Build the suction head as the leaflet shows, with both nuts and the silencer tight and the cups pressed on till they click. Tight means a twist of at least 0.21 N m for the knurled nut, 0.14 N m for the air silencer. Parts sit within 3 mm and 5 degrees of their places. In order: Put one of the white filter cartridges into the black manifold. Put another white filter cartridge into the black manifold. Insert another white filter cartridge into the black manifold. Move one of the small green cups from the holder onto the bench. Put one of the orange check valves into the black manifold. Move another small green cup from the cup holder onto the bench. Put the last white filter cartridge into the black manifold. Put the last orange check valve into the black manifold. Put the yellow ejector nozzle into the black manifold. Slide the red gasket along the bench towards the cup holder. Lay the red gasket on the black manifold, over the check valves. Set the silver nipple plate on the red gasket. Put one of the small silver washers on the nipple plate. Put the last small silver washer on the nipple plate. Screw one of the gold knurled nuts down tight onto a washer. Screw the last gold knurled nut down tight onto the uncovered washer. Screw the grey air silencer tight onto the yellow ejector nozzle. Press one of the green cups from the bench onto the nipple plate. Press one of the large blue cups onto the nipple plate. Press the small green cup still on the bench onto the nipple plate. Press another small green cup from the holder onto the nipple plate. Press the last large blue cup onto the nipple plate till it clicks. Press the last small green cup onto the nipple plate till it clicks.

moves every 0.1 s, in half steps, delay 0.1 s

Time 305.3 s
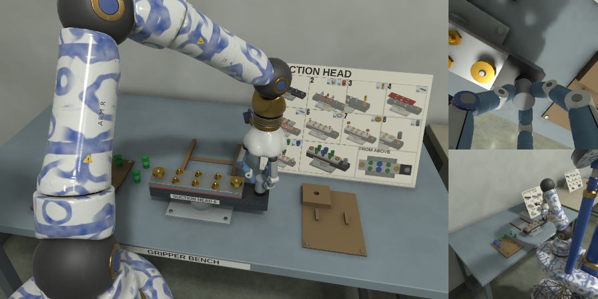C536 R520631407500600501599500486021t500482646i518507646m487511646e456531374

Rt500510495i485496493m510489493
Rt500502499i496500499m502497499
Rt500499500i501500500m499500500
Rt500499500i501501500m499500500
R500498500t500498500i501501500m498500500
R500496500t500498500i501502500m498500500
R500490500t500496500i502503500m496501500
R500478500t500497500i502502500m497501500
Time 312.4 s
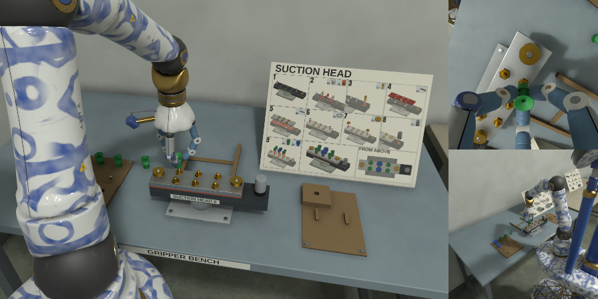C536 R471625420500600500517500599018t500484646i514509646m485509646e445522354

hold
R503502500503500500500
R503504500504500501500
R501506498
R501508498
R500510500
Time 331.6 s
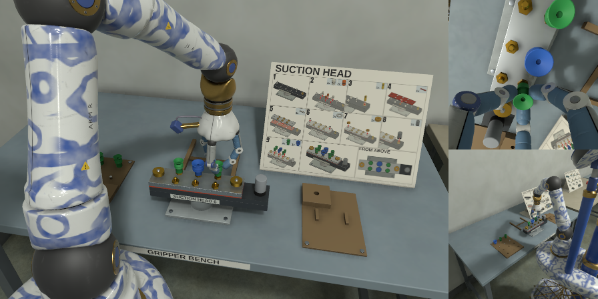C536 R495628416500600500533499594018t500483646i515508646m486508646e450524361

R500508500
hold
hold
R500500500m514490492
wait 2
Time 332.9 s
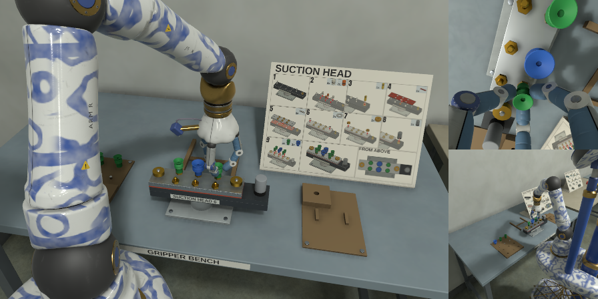C536 R495629416501600501534499594021t500481646i516509646m484509646e450525362

R500480500t500496500i504502500m496502500
R499472502t500496500i504503500m495503500
R483466510500498500500t500496500
R461466519
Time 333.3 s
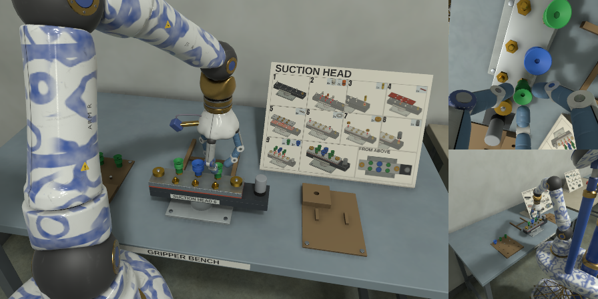C536 R495626416501600501534499594028t500477646i519511646m481511646e450524360

R434476529
R416490538
R407500543
R403508545i501501500
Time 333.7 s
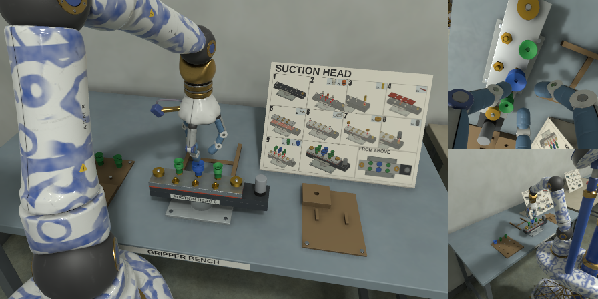C536 R482621422501600501533499594033t500475646i521512646m479512646e447523357

R403512545
R404516544
R404522544
R405526545500502503500
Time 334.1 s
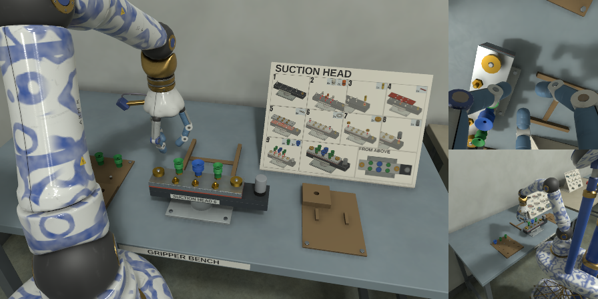C536 R464623431501600500533500594034t500475646i522513646m479512646e441525362

R407528543
R409532543
R411538541e452532539
R415544539
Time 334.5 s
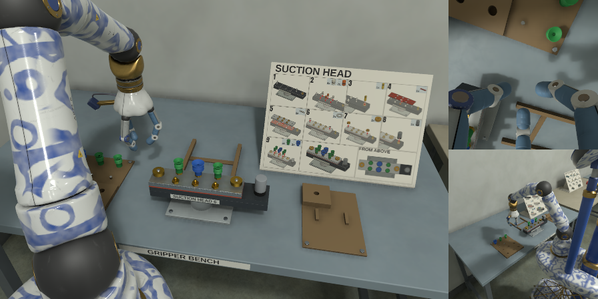C536 R441629441500600500534500594034t500475646i522513646m479512646e433530370

R432546532
R451544523
R469538515
R487530508
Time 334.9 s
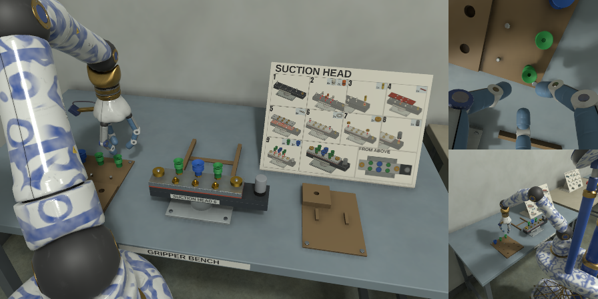C536 R426639448500600499534501594034t500475646i522513646m479512646e424537377

R498516503500500500500
R500504500
hold
hold
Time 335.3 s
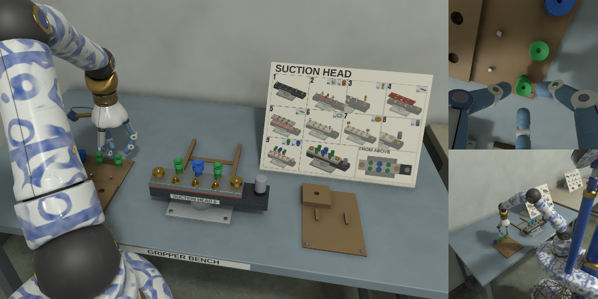C536 R424643450500600499534501594034t500475646i522513646m479512646e423539380

R500510500503500500500
R500520500
R500526500
R502526501500498500500
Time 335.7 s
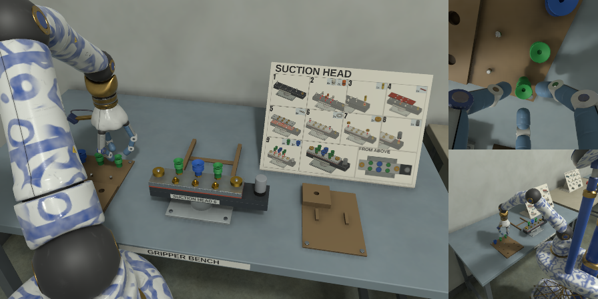C536 R424645450500600501534499594034t500475646i522513646m479512646e422540380

R502520501
R500512500
hold
hold
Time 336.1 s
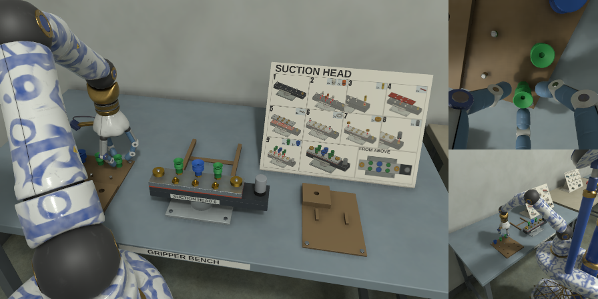C536 R424650450500600500533500594034t500475646i522513646m479512646e422542382

hold
Rt500504500i497498500m504498500
R500500500500502500500
Rt500504500i497498500m504498500
R500500500500500500500t500504500i496498500m504497500
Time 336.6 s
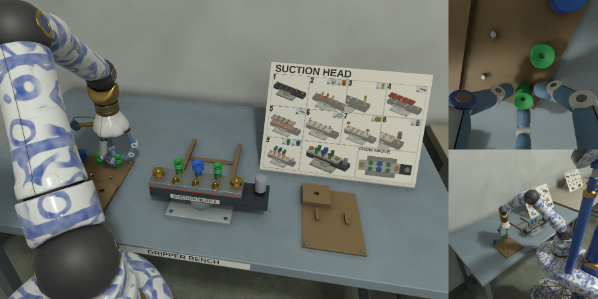C536 R424650450500600500534500594028t500479646i520511646m482511646e422542382

Rt500504500m504497500
R500498500t500504500i496498500m504497500
R500496500t500504500i496498500m504498500
R500490500t500502499i497498499m504498498
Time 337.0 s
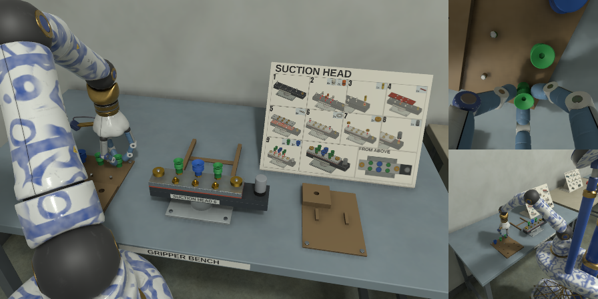C536 R424650450500600500534500594021t500482647i517510647m485509647e422542382

R500484500t500506496i491495495m510494494
R501474498t500511494i485491491m515491490
R508458493t500512494i484491491m516491491
R517442487i485492492m515492492
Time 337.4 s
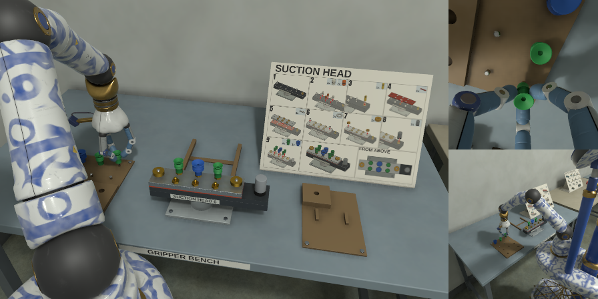C536 R424645450500600501533499594018t500483646i516509646m486507646e422540381

R533430472500502500500
R549426459500504500500
R562428449499504502500
R571434443497504500500
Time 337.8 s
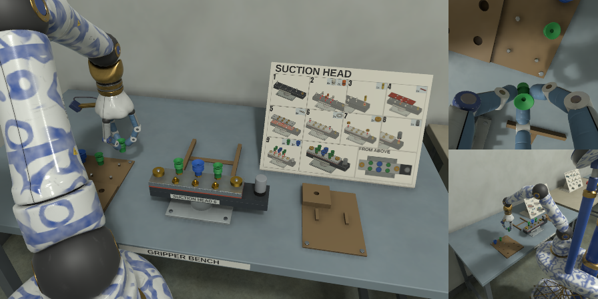C536 R432630443500600502535499594017t500483646i516509646m486508646e428532371

R576442439498506499500
R579450436
R581458433497504500500
R582468431496504499500
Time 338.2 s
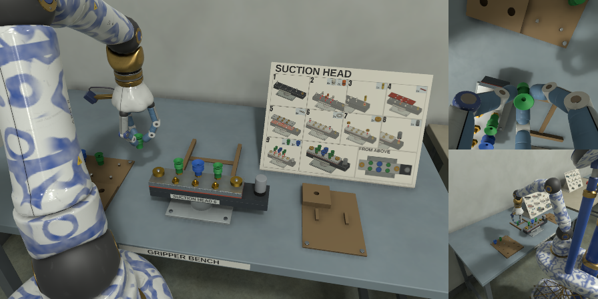C536 R448618429499600502538499593017t500483646i516509646m486508646e438523357

R585484431497504498500
R581502433498504499500
R565526448
R545544466498502499500
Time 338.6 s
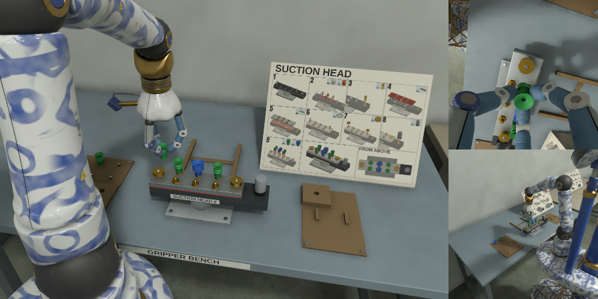C536 R466616415499600501541499591017t500483646i516509646m486508646e447519344

R523544482498502499500
R509532491
R502518497
hold
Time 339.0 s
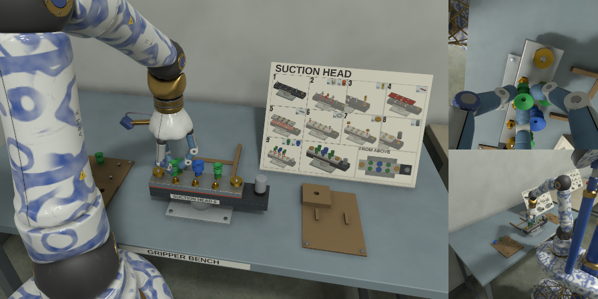C536 R470625412500600501541500591017t500483646i516509646m486508646e448519345

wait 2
R502500501
R502504501503500500500
R502506501
R503508500
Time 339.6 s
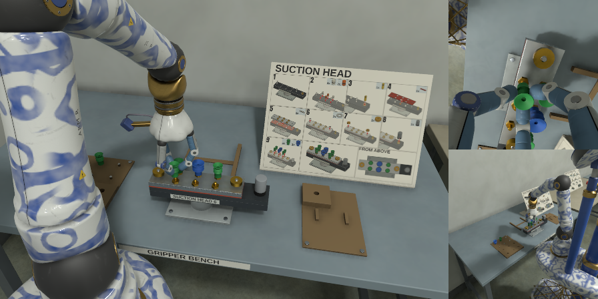C536 R470626412500600501541499591017t500483646i516509646m486508646e448520346

R502508501
R500508500
R500508500
R500508500
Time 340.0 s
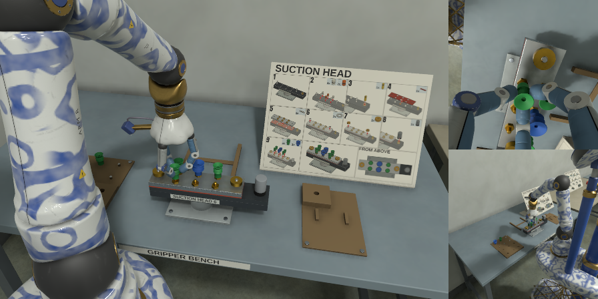C536 R470627412500600502541499591017t500483646i516509646m486508646e447520347

R500508500
R500508500
R500508500
hold
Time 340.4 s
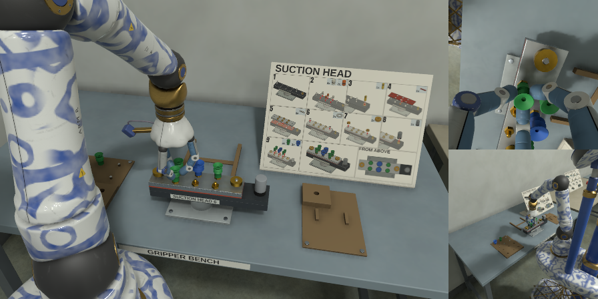C536 R471629412500600502541498591017t500483646i516509646m486508646e447520348

hold
R500500500
hold
Ri485492492m514491492
hold
Rt500510496i487493493m512492493
R502502501t500504499i494497498m505497498
R502504501500502500500t500499500i501500500m500501500
Ri501501500m499501500
